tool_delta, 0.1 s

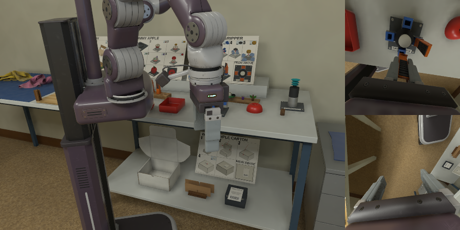R 60 277 531, 0 100 0, -14 0 99, 94. L 186 422 1282, 0 100 0, 93 0 -38, 23. Base. Camera 557, -2 39 92, 100 5 0

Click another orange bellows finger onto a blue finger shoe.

R500500500500500500500 L502498500500500500477 B500500500
